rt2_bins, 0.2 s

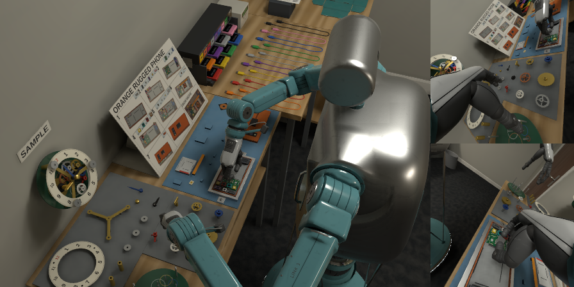R 379 -47 37, -12 3 -99, 19 98 0, 7, tips 18 31 107, 18 62 108, 6 44 65. L 422 302 149, 0 0 -100, -77 64 0, 96, tips 15 12 123, 21 -106 124, 4 -106 125. Base. Camera 88 891 1253, 24 -64 -73, -94 -34 -1

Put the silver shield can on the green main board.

0 123 133 126 125 114 148 255 128 128 128 128 128 128 128 128 128 128 128 128 128 128 128 0 128 128 128 128 128 128 128 128 128 128 128 128
